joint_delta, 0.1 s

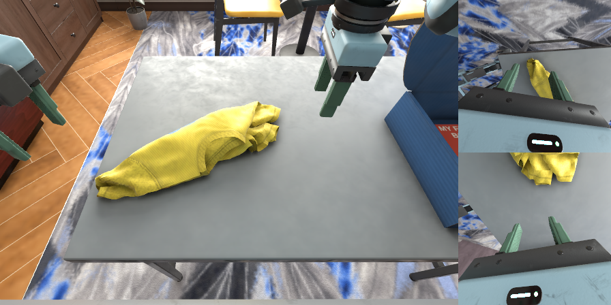R joints 133 36 -83 99 99 -101 -20, 519 -165 160, 0 -1 -100, 100 -9 0, 56. L joints 137 61 -86 120 -76 102 -47, 434 284 161, -1 1 -100, 96 -29 -1, 61. Torso joints 305. Base. Head 0 54. Camera 218 0 415, 58 0 -81, 0 -100 0

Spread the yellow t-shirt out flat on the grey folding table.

R497478500482495502423497 L488464495519494472631500 B500500500
